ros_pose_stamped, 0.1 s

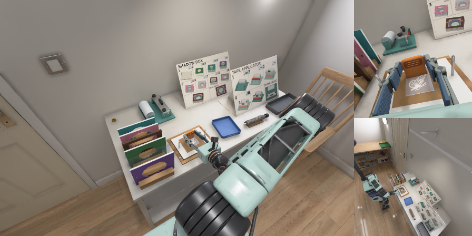R 436 -238 64, 97 2 -24, 2 -100 0, 57. Base. Head -29 46. Camera -9 97 768, 61 -33 -72, -48 -88 0
pose: {position: {x: 0.4362, y: -0.2381, z: 0.0637}, orientation: {x: -0.789, y: -0.008, z: -0.615, w: 0.005}}
gripper: {position: 0.0572}
base: {forward: 0.0000, left: 0.0000, turn_left: 0.000}
head: {pan: -0.500, tilt: 0.799}

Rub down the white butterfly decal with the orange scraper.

pose: {position: {x: 0.4179, y: -0.2393, z: 0.0597}, orientation: {x: -0.793, y: -0.006, z: -0.609, w: 0.004}}
gripper: {position: 0.0451}
base: {forward: 0.0000, left: 0.0001, turn_left: 0.000}
